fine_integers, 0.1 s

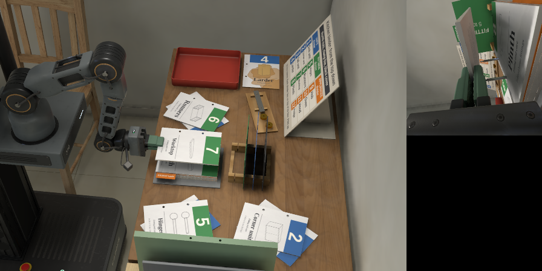R 484 17 97, 100 1 -1, -1 0 -100, 4. Base. Camera 769 -1220 1464, -8 68 -73, 99 11 0
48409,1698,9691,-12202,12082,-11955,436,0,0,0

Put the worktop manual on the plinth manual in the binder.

48409,1703,9370,-12122,11985,-12023,30,-6,0,-1
